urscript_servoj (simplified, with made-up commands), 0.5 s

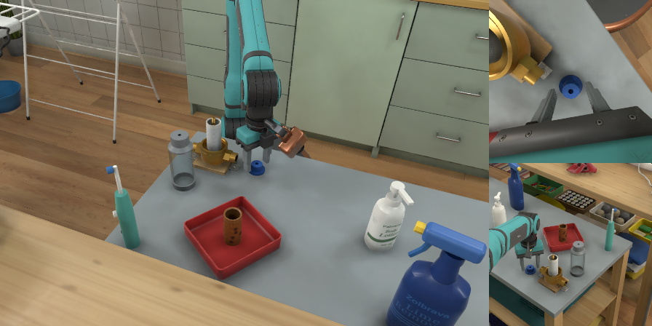R joints -46 -13 126 0 67 -30, 359 313 29, 0 0 -100, -97 23 0, 55. Camera 1043 818 713, -61 -49 -63, -64 77 2
servoj([-0.8097, -0.2312, 2.2004, 0.0012, 1.1714, -0.5270])
rq_move(128)

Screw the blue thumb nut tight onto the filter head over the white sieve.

servoj([-0.8102, -0.2270, 2.2124, 0.0013, 1.1539, -0.5268])
